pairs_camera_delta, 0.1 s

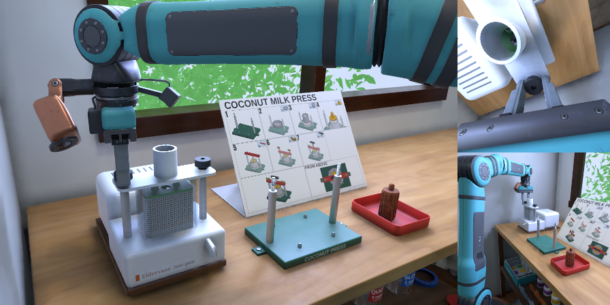R -178 37 629, -2 94 33, 29 32 -90, 29. Camera 1265, 2 -95 -32

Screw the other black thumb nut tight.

position x=+0 y=+0 z=+0 rotation rx=-0.9 ry=+33.5 rz=+11.8 grip=-29
